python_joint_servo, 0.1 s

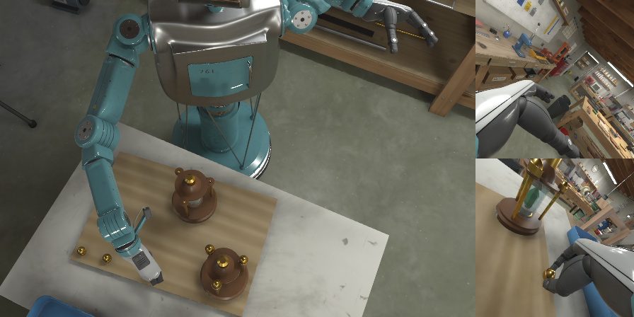R joints 79 30 -49 52 65 -64 -14, 707 -274 56, 0 0 -100, 90 43 0, 9, tips 15 30 124, 16 65 125, 6 44 70. L joints 38 132 20 134 -102 94 3, 382 423 500, 96 22 -15, 25 -94 23, 96, tips 15 12 123, 21 -106 124, 4 -106 125. Torso joints 250. Camera 1025 -99 1437, -41 7 -91, 16 99 0
right.servo_j([1.376, 0.518, -0.859, 0.913, 1.140, -1.122, -0.241])
right.gripper.move(0.009)
right.move_thumb(0.015, 0.030, 0.124)
right.move_index(0.016, 0.065, 0.125)
right.move_middle(0.006, 0.044, 0.070)
left.servo_j([0.669, 2.308, 0.345, 2.343, -1.786, 1.637, 0.047])
left.gripper.move(0.096)
left.move_thumb(0.015, 0.012, 0.123)
left.move_index(0.021, -0.106, 0.124)
left.move_middle(0.004, -0.106, 0.125)
torso.move(0.250)

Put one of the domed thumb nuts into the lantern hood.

right.servo_j([1.403, 0.529, -0.896, 0.916, 1.169, -1.125, -0.230])
right.gripper.move(0.000)
right.move_thumb(0.015, 0.036, 0.123)
right.move_index(0.016, 0.059, 0.124)
right.move_middle(0.006, 0.044, 0.067)
left.servo_j([0.668, 2.308, 0.344, 2.345, -1.787, 1.637, 0.049])
